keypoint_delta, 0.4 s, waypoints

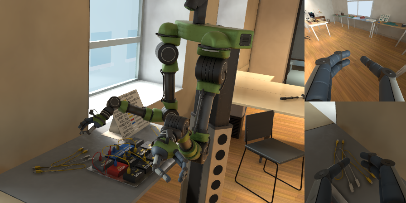R -352 722 1696, -83 56 -2, -24 -33 91, 24, tips 0 -21 145, 12 20 146, -12 20 146. L 103 500 863, 24 35 -91, -97 8 -22, 24, tips 0 21 145, 12 -20 147, -12 -20 146. Base. Camera 927, 2 29 96, 100 -7 0

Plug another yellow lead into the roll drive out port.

R500500500499500499499500499 L499500500501501499501501499t500501500i500500500m500499501 B495490558
